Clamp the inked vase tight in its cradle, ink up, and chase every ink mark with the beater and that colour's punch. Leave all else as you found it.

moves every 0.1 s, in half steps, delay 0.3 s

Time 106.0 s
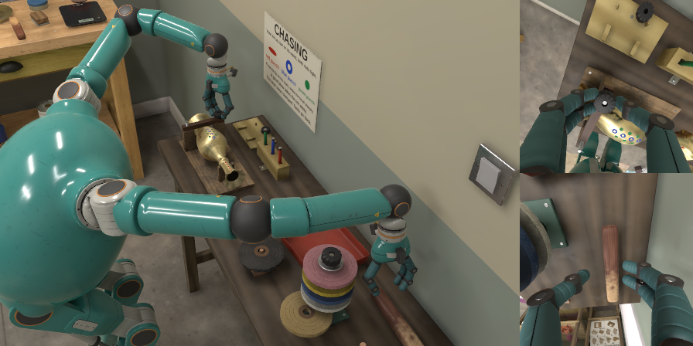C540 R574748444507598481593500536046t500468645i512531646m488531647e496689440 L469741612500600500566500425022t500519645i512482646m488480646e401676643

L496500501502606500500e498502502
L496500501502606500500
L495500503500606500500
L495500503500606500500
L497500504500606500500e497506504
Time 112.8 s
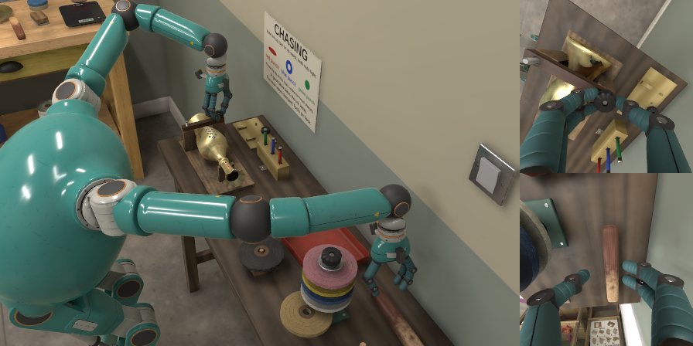C540 R574748444507598481593500536046t500468645i512531646m488531647e496689440 L469741613500600500568500573021t500520645i512481646m488481646e400672641

L498500498500606500500
L498500498500608500500
L498500498500608500500e499508504
L498500500500606500500
L498500500500606500500
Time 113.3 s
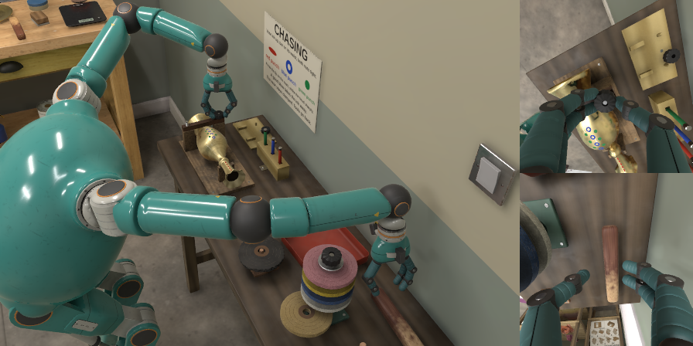C540 R574748444507598481593500536046t500468645i512531646m488531647e496689440 L469741612500600500599500484021t500519645i512481646m488481646e401674642

L498500500500606500500e497510506
L498500500500606498500t500472486i500520492m500522491
L498500500500606500500t500478490i500516494m500518493e497506504
L498500502500608500500t500477490
L498500502500608500500t500474488i500519493m500521492
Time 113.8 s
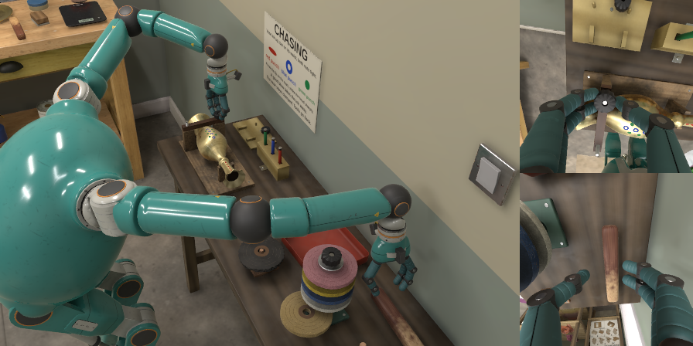C540 R574748444507598481593500536046t500468645i512531646m488531647e496689440 L469741612500600500541500409021t500519645i512481646m488481646e401677643

L498500502500602500500t500471485i500522491m500523490e497506504
L498500502500578500500t500470484i500523490m500524490
L500500500500484500500
hold
hold
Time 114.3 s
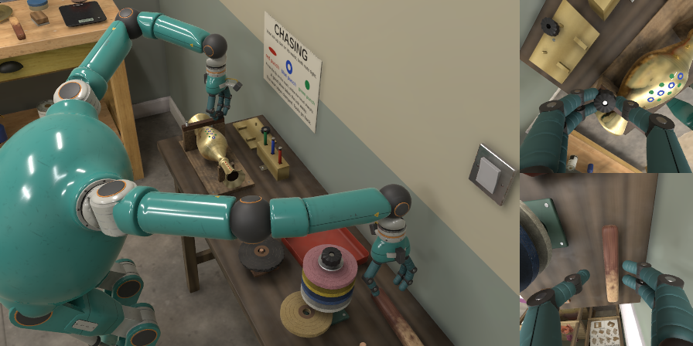C540 R574748444507598481593500536046t500468645i512531646m488531647e496689440 L468741612500600500448500415021t500519645i512481646m488481646e401679644

hold
hold
hold
L500500502500528500500
L500500502500558500500
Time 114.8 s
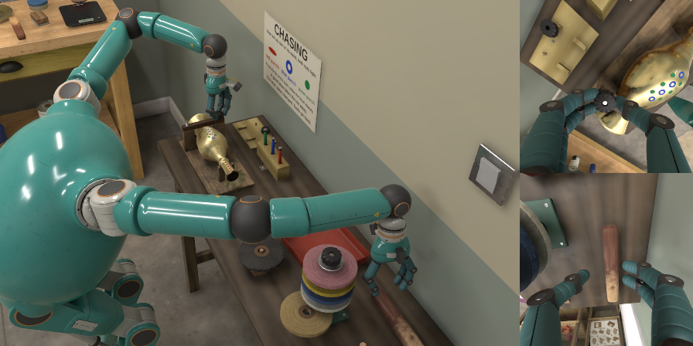C540 R574748444507598481593500536046t500468645i512531646m488531647e496689440 L468741612500600500453500412021t500519645i512481646m488481646e401679644

L500500502500568500500
L500500502500570500500
L500500502500572500500e498502502
L500500502500568500500
L500500502500546500500
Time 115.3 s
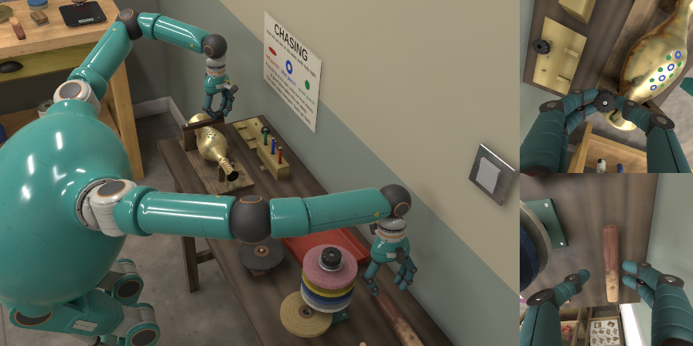C540 R574748444507598481593500536046t500468645i512531646m488531647e496689440 L468741612500600500428500431021t500519645i512481646m488481646e401681645

hold
hold
hold
L500500500500520500500
L500500500500534500500i500524489
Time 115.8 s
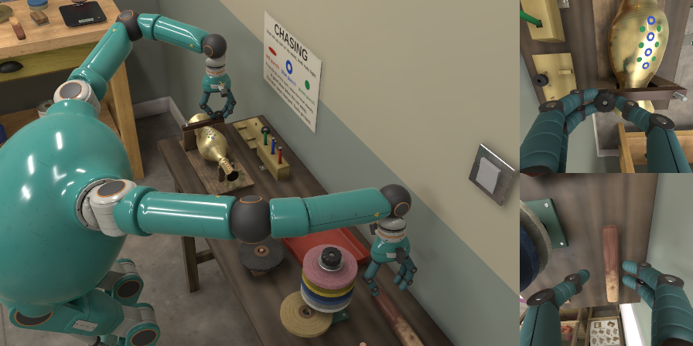C540 R574748444507598481593500536046t500468645i512531646m488531647e496689440 L468741612500600500405500468021t500519645i512481646m488482646e401682645

L500500500500540500500
L500500502500538500500
L500500500500528500500
hold
hold
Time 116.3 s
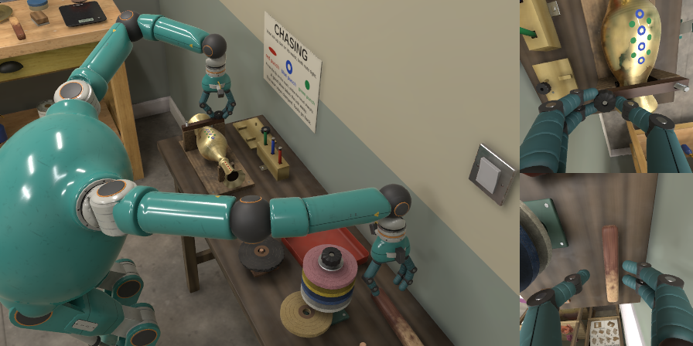C540 R574748444507598481593500536046t500468645i512531646m488531647e496689440 L468741612500600501401500484021t500519645i512480646m488482646e401682645

L502500498498504500500t500476489i500520492m500518493
L502498498t500492497i500507498m500506498
L500490498500504500500t500501500i500499500m500499500
L502482498500500500500t500502500i500498500m500498500
L506472499500482500500t500503500i500497500m500497500e501484494
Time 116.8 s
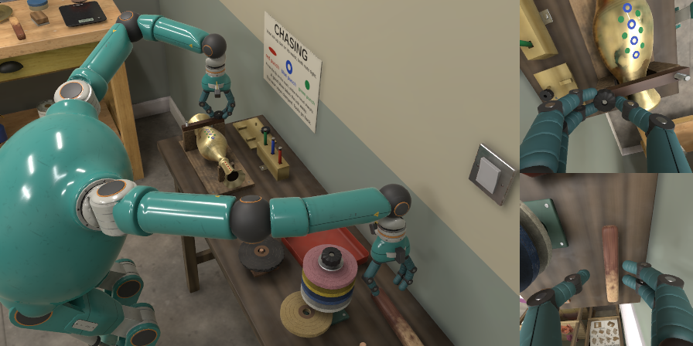C540 R574748444507598481593500536046t500468645i512531646m488531647e496689440 L468741612500600500400500494022t500519645i512479646m488482646e401683645

L510466500500460498500t500503500i500497500m500496500e503482492
L514476504500432498500t500507500i500494500m500491500e505486493
L517492509498412498500e507490493
L521498509498402498500t500505500e511490492
L523500508498400498500e513494492
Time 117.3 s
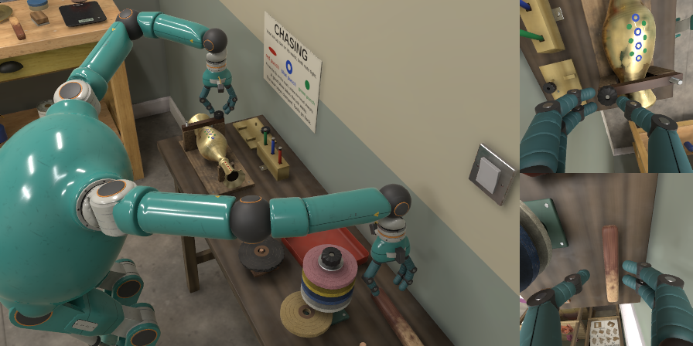C540 R574748444507598481593500536046t500468645i512531646m488531647e496689440 L469736613500600500402501479029t500523645i512476646m488479647e401680644

L523500508498400498500e511492492
L523504510498400498500e513496492
L523504510498400498500e516494490
L523506510498400498500e514492490
L525506510498400498500
